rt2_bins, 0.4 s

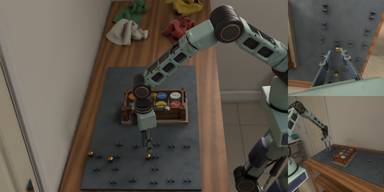R 570 77 73, 0 0 -100, -29 96 -1, 30. Base. Camera 548 1333 1261, 1 -80 -60, -100 4 -7

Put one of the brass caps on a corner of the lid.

0 129 132 124 128 128 127 200 128 128 128
